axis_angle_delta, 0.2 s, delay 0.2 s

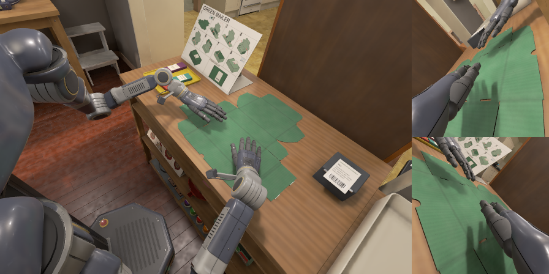R 551 -53 872, 19 24 -95, 59 74 31, 30, tips 55 104 75, 26 143 97, 4 154 102, -17 144 98, -39 121 87. L 512 202 873, 22 -22 -95, -68 66 -31, 29, tips 55 -104 74, 27 -143 97, 5 -153 102, -17 -145 98, -39 -121 88. Base. Camera 249 -320 1485, 31 55 -77, 91 -41 7

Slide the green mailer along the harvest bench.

right position: 0.1 0.2 -4.3; rotation: -0.04 0.14 0.99 0.5; gripper: 3.0; thumb: 0.0 0.0 0.0; index: 0.0 0.0 0.0; middle: 0.0 0.0 0.0; ring: 0.0 0.0 0.0; little: -0.1 0.2 -0.2
left position: 0.0 0.2 -4.4; gripper: 2.9; thumb: -0.1 0.0 0.0; middle: 0.0 0.0 0.0; ring: 0.0 0.0 0.0; little: -0.1 -0.2 -0.3
base: 0.0 0.0 0.0
